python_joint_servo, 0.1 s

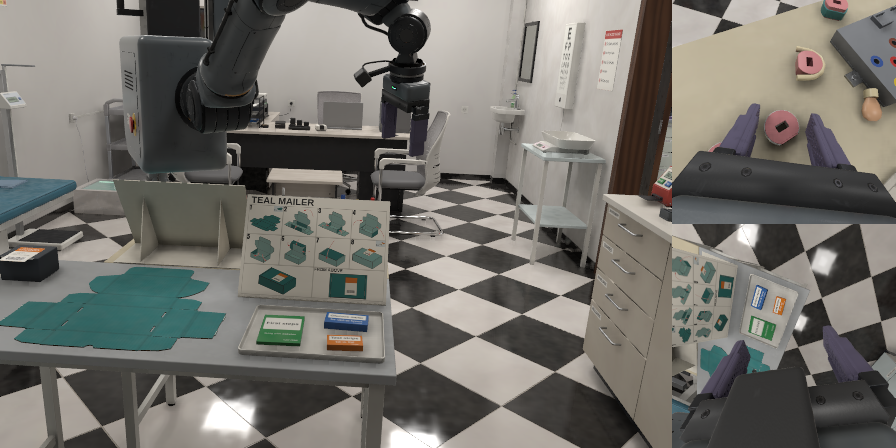R joints 5 126 14 124 -66 42 140, 374 -359 517, 12 19 -97, 2 -98 -19, 94. L joints 14 82 -102 71 39 -7 -66, 252 725 24, 66 25 -71, 36 -93 0, 58. Torso joints 557. Base. Camera -249 -1339 681, 43 86 -28, 90 -43 4
right.servo_j([0.083, 2.195, 0.238, 2.158, -1.148, 0.737, 2.440])
right.gripper.move(0.094)
left.servo_j([0.242, 1.427, -1.785, 1.236, 0.689, -0.130, -1.147])
left.gripper.move(0.058)
torso.move(0.557)
base.move(0.000, 0.000, 0.000)

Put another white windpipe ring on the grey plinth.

left.servo_j([0.239, 1.409, -1.784, 1.213, 0.690, -0.127, -1.140])
left.gripper.move(0.019)
